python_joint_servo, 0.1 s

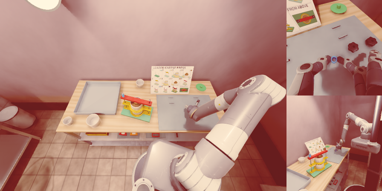R joints 27 63 17 120 22 -50 81, 620 -101 57, 64 -12 -76, -19 -98 0, 16, tips 0 -21 176, 30 111 168, 0 18 177, -30 109 169. Torso joints 943. Base. Head 19 55. Camera 8 180 981, 54 19 -82, 33 -94 0
arm.servo_j([0.473, 1.103, 0.291, 2.097, 0.378, -0.868, 1.411])
arm.gripper.move(0.016)
arm.move_thumb(0.000, -0.021, 0.176)
arm.move_index(0.030, 0.111, 0.168)
arm.move_middle(0.000, 0.018, 0.177)
arm.move_ring(-0.030, 0.109, 0.169)
torso.move(0.943)
base.move(0.000, 0.000, 0.000)
head.move(0.339, 0.966)

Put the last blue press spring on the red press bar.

arm.servo_j([0.429, 1.003, 0.316, 2.179, 0.450, -0.861, 1.401])
arm.gripper.move(0.001)
arm.move_thumb(0.000, -0.017, 0.174)
arm.move_middle(0.000, 0.010, 0.175)
arm.move_ring(-0.030, 0.103, 0.172)
